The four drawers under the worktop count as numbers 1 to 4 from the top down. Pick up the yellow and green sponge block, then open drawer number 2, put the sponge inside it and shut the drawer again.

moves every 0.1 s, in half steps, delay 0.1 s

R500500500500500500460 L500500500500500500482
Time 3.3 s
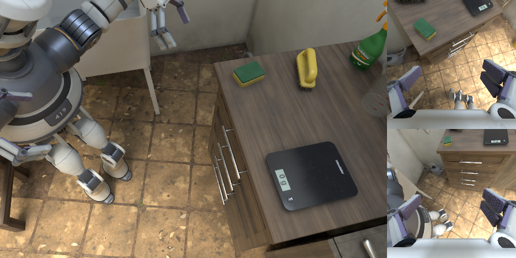C563 R420623316563567540540516410120e345621251 L494630389545584469464485408120e468624460

R508508501502502502460 L506502500500498500500
R522520502508506503460 L516508501502492502500
R542536503514512505500 L530514500502486504500
R558550504520518507460 L540520501504482504500e513504489
R570560505523522510460 L548522501504480504500e517504483
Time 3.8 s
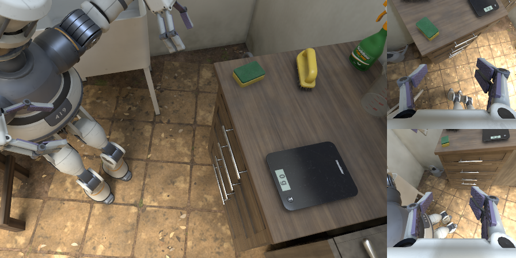C563 R426629317563566541535523409080e347621251 L498632389545585473471485406102e469624459

R578568506525524510460 L554526502506476504500
R582570506525526510460 L558526502506474504500
R582574506527528510467 L562530502506472504500
R582572506527528510500e560520496 L564530501504472504500
R580570504527526510500 L564530501504472506500
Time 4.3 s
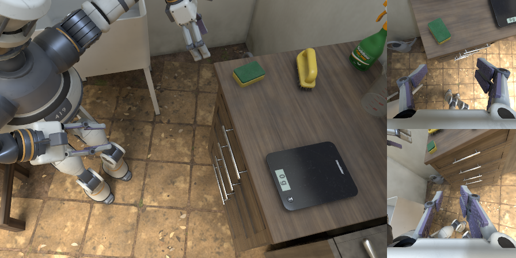C563 R447647319565564542511546412038e359623249 L512639390544589487493489401102e473624454

R582572506527526510500 L562530502506472506500
R582572506527528510500 L562530502506470504500
R582572506525528510500 L564530503506470504500
R582572504525528510500e569542511 L564530503506472504500
R582570504527526510500e567552513 L560528500504474504500
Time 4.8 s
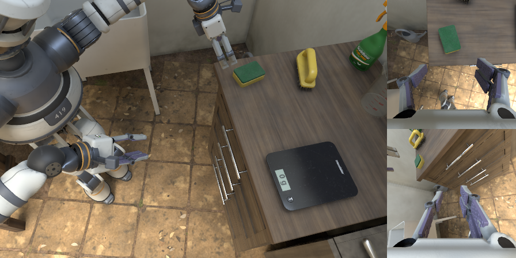C563 R466663320568561541489564424038e377629251 L527646390540591501517493402102e478621446

R582572504527526510500e565556517 L558526500504474502500e517492457
R584570504525526510500e564556525 L554524502504476502500
R582570504525528510500 L546520501504478502500
R582572504527528510500 L538518501504482502500
R582572504527528510500 L528514500504488500500
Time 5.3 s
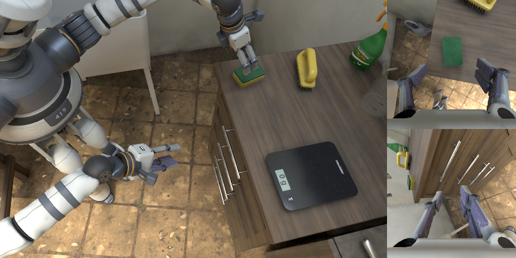C563 R489684322571559540464578448038e394643256 L542653391533593513540499408102e482620434

R584570506527528510500 L518508501502492500500
R585568510525528510500e554564554 L508502501
R585560512525526510500
R581550516524524508500
R567536515520520505500
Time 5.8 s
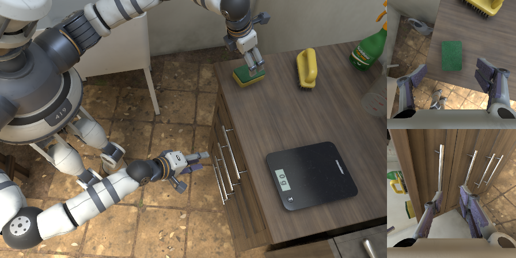C563 R511701325573557538448582477038e409657269 L546655391532593516544500410102e484620430

R549524514514516505500
R530512506508510503500
hold
hold
hold
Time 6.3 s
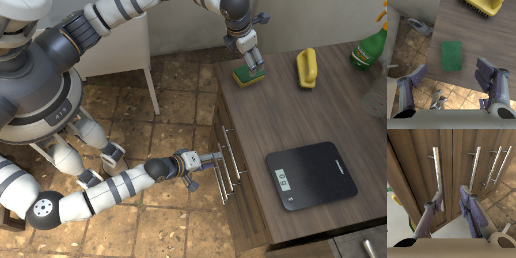C563 R520705327575556536444582489038e416661279 L546654391532593516544500410102e484620430

hold
L506516502
L512534505
L519554509
L523564510
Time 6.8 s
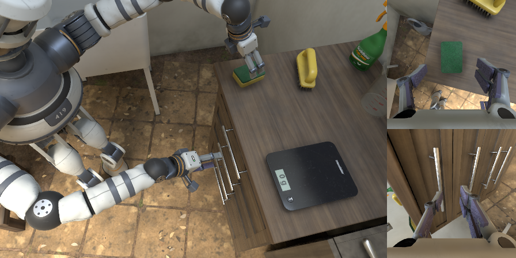C563 R520705327575556536444582489038e416661279 L547659392532593516544500410102e484621431

L521562510
L517550509
L514538507
L510528505
L504516502
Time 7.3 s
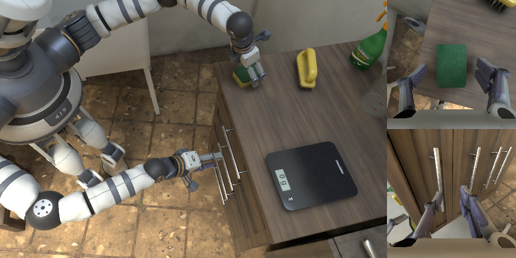C563 R520705327575556536444582489038e416661279 L552672394532593516544501410102e486626432

hold
L500500500
L500500500500502500460
L500500500500502500460
L500500500500500500460
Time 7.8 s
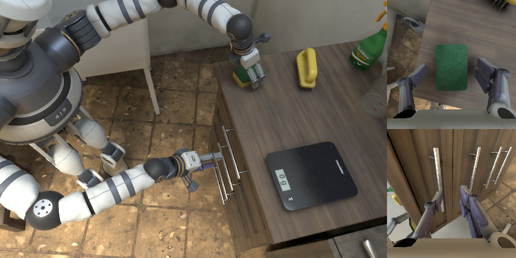C563 R520705327575556536444582489038e416661279 L552674394532593516544500410102e486627432

hold
L500500500500500500460
L500500500500500500481
hold
hold
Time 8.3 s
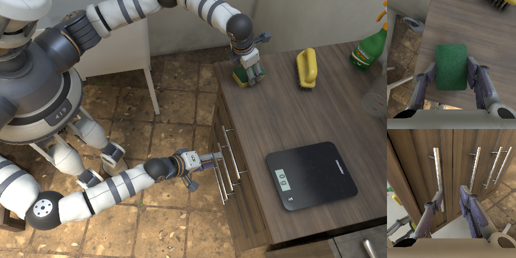C563 R520705327575556536444582489038e416661279 L552674394532593516544500410061e486627432

hold
hold
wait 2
L500488502
L500472502
L498448498
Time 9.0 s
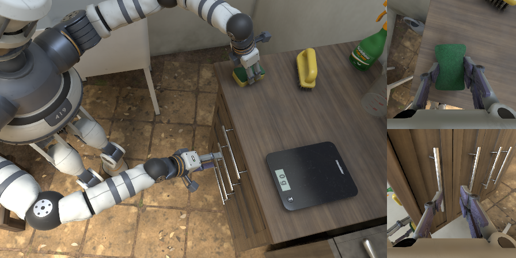C563 R520705327575556536444582489038e416661279 L552673394532593516544500410051e486627432

L492432493
L472432478500504500500
L447446462500506500500
L428470449500510500500
L420494444500512500500
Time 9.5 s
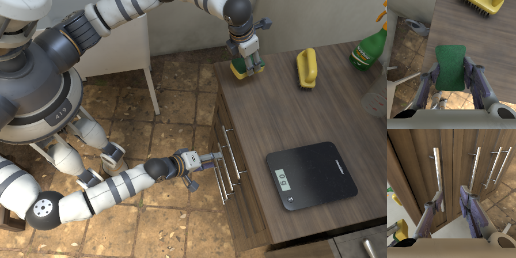C563 R520705327575556536444582489038e416661279 L546658390533593515542500409051e484621431

L416504440500512502500
L414506440500512502500
L414506438500512502500e503496486
L414506440500514502500
L414510440500514504500
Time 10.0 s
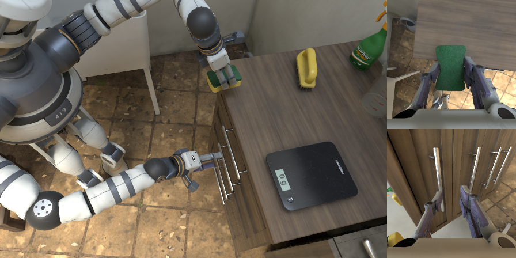C563 R520705327575556536444582489038e416661279 L525657375536593511532499405051e483618431

L418514442500512504500
L433532451500512504500
L452550464500510502500
L473552482500508502500
L488540493500506502500
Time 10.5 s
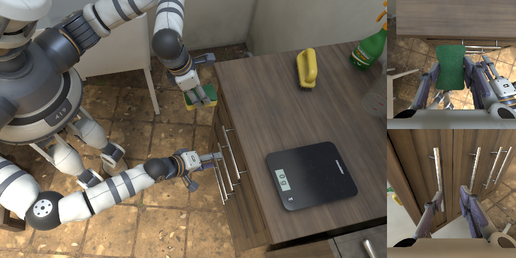C563 R520705327575556536444582489038e416661279 L507664362536593508521500402051e484617425

L498522498
hold
hold
hold
R500510502e504496500 L500508500500500502500
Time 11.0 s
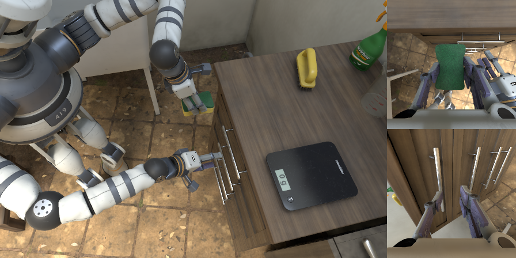C563 R520705327575556536444582489038e416661279 L506669361536593507519500402051e485619424

R500528502502500502500e514482495 L500526500e504512498
R498548502502500504500e525482490 L502546500502500504500e508522499
R498558500e527494488 L500556500e510532497
R500554498e523510490 L500552500e508534501
R500542500e515520489 L500542500e504532500
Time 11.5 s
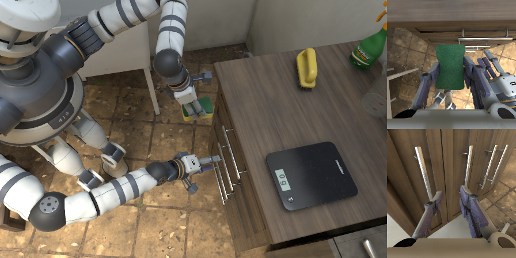C563 R519715328574557536442581490038e420660278 L506678361533594508519502402051e486623424

R500536500e511528487 L500536500e504532500
R502532498e509532487 L500532500e502532500
R500532500e507534486 L500534500500500498500e502534500
R500532500500500498500e507534488 L498536500e500534502
R502532498e507534490 L500536500e498530502
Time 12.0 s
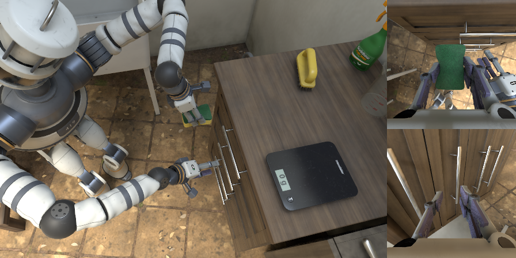C563 R519724328574557536442581490038e423667275 L506687361534594508519501402051e487632424

R502528500498500498500e507530492 L500530500500500498500e494526502
R502514498e504516494 L500516500e492514503
R502502500e502502498 Le492500503
Re502496502 L500498500
R500502500500500500500 L500502500500500500500
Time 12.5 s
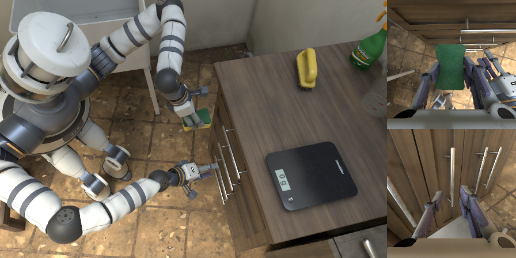C563 R520730327575556535444582489038e424672273 L506694361536593507519500402051e486637425

hold
hold
hold
Re494516494
Re491534489
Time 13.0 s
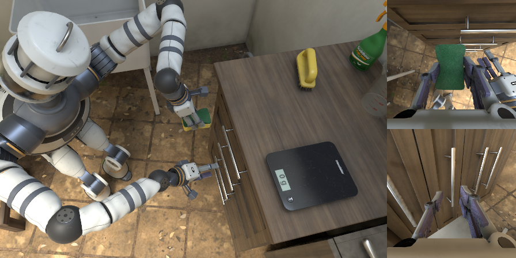C563 R520730327575556535444582489038e424672273 L506694361536593507519500402051e486637425

R500502500e489548489
Re489554491
R504504502e490554497
R514512505e501540512
R527522512
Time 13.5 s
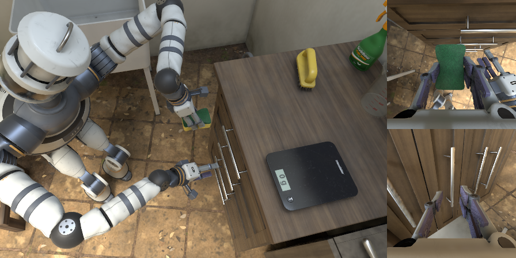C563 R520730328575557535443582489038e422683271 L506694361536593507519500402051e486637425

R539534519
R543540521
R541536521 L500500500
R535528517
R529522512
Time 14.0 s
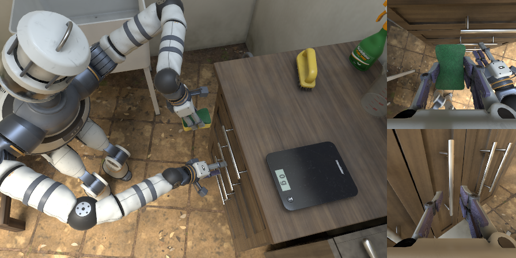C563 R530739332574556536443582489038e428688282 L506694361536593507519500402051e486637424

R523518510
R520514507
R516510505
R510506505
hold
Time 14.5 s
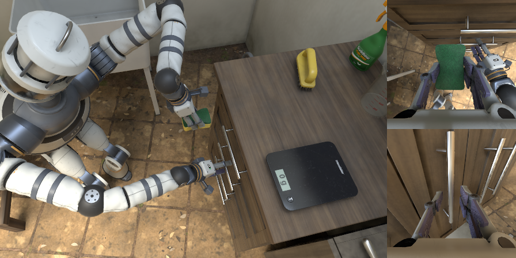C563 R535743335575556536443582489038e431691291 L506694361536593507519500402051e486637424

R502500500500500498500
R502500498500500498469
R500500498
hold
hold
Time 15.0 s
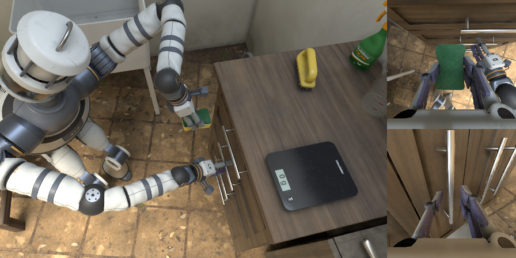C563 R535743335575556536444582489035e431691292 L506694361536593507519500402051e486637425

hold
hold
hold
hold
R490502497
R478502496
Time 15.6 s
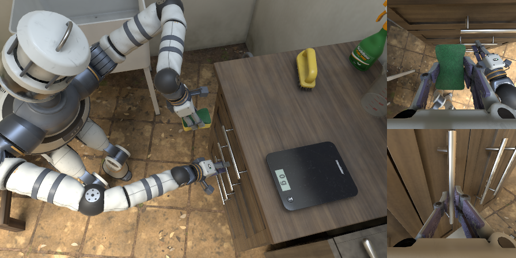C563 R535743335575555536444582489011e431691292 L506694361536593507519500402051e486637425

R458504493500500502500
R437504489
R417504486
R407504483
R401504483
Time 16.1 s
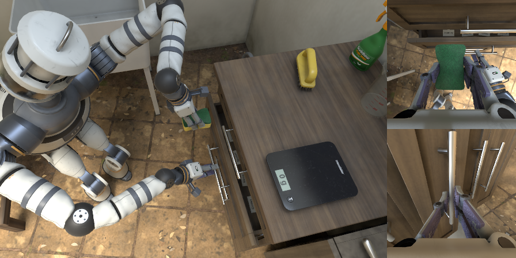C563 R521743332576556534445582489012e425691279 L506694361535593507519500402051e486637425

R399504483
R397504483
R399504485
R397504485e423524452
R399504485e423520458
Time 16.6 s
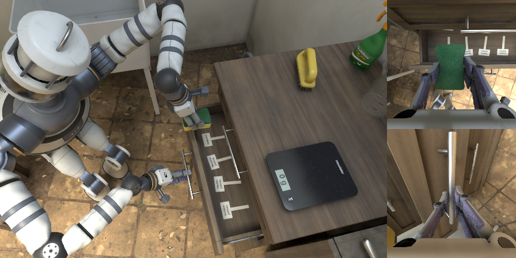C563 R495742327576555534445583489012e406698261 L506694361535593507519500402051e486637425

R401506485
R407506487
R418506490
R432506493
R450506496
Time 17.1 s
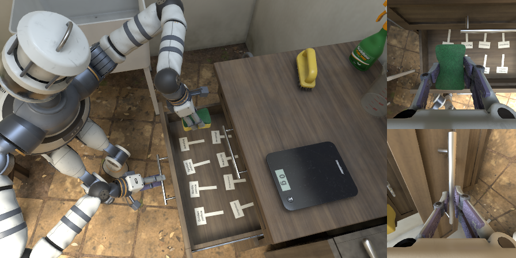C563 R471742322576555534445583489011e386702251 L506694361535593507519500402051e486637425

R466506500
R480506503
hold
hold
hold
L503508484
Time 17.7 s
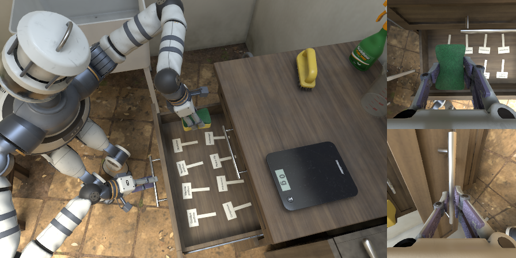C563 R466742321576555534445583489011e379702249 L506694361536593507519500402051e486637425

L507520464e517514465
L512534441e530532440
L516542423498500500500e528532424
L519550407e520526411
L519554403
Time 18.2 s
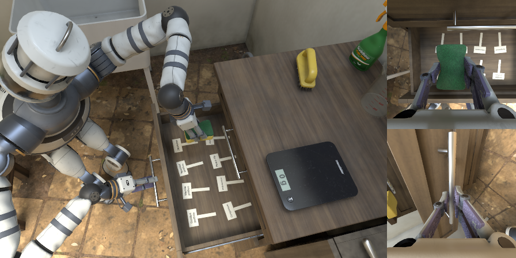C563 R466742321576555534445583489011e380702249 L508699352535593508519501402051e491641413

L517562409
L514574417e500528414
L510588441e503538436
L507600464e505542458
L503606486e510552475
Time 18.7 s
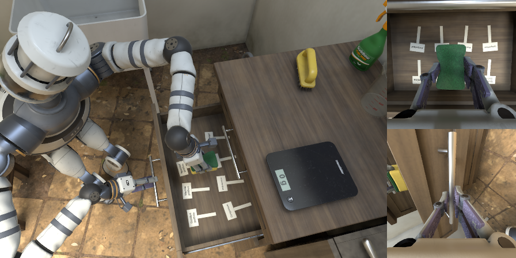C563 R466742321576555534445583489011e380702249 L512718329535593508519501402051e492649390

L500600496e509548487
L500580500
L500558500
L500542500
L500532500498500500535
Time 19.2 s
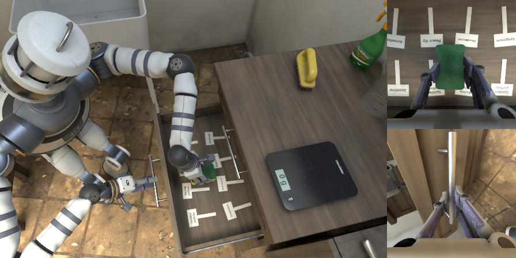C563 R466742321576555534445583489011e380702249 L513740327535593507519500402051e494660385

L500518500
hold
hold
hold
hold
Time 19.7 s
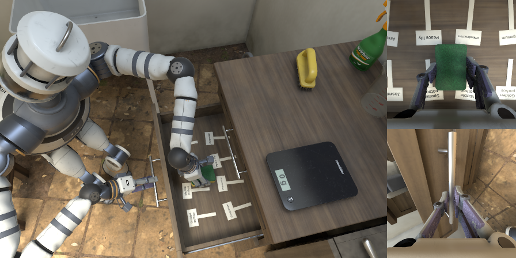C563 R466742321576555535445583489011e380702249 L513745327535593506519500402069e494662384

hold
hold
L500482500
L500462500
L500436500
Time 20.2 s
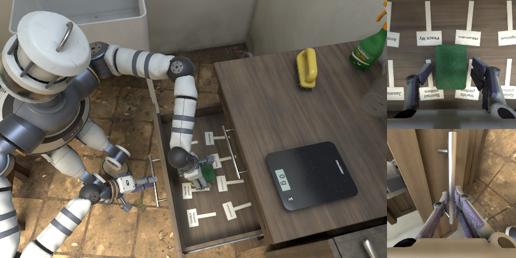C563 R466742321576555535445583489011e380702249 L513742327536593506519499402086e494662385

L500416500
L500400500
R498506506 L500396502
R506506506 L497394510
R517506509 L494396522
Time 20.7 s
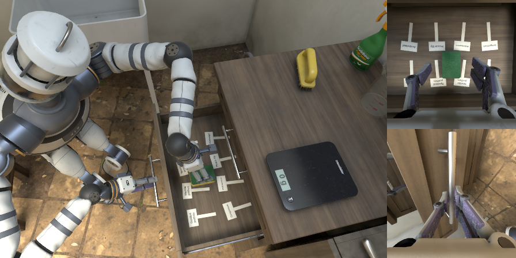C563 R466742321576555535445583489011e380702249 L513719327536593506519499402086e493650389

R537506513 L489408543
R555506516 L483424565
R569506519 L478442583
R581506520 L473456592
R591506523 L471464598e497504594
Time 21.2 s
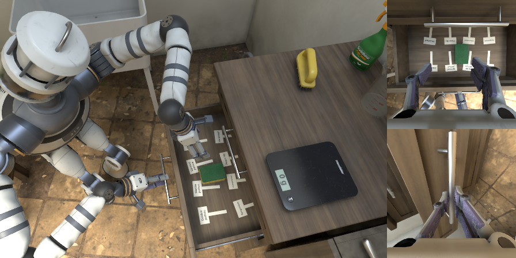C563 R478742323575556535444582489011e389701252 L508699342536593505518498402086e490639404

R597506523 L471466600e497518592
R599504523 L475470594e490516583
R599504523 L476474582e485510573
R597504521500502500500 L481480563e490516551
R595504521 L489486543e498520532
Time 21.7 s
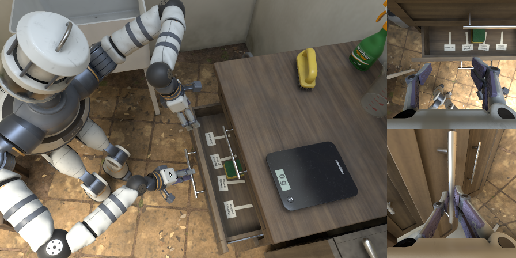C563 R504742328575556536444582489012e409697262 L501690365536593505518498402086e488641427

R591506521 L496494524e501514512
R587506518
R573506517
R559504514
R543506511e530488552
